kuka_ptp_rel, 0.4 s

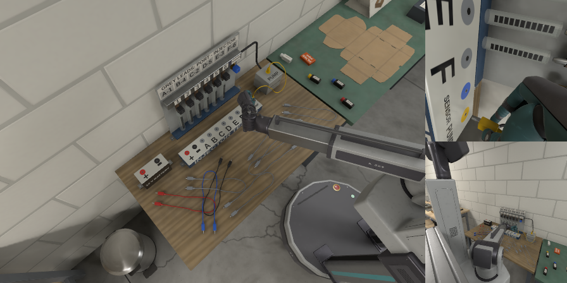R joints -32 72 212 -73 -61 27, 761 226 874, 25 -84 -49, 96 28 0, 0, tips 17 37 122, 16 61 122, 7 33 70, -8 28 64, -17 31 56. Torso joints 696. Base. Camera 199 753 1949, 38 -20 -90, -50 -87 -2

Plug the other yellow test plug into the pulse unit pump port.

PTP_REL {A1 -0.21, A2 -0.54, A3 5.3, A4 -1.54, A5 -0.61, A6 0.35}
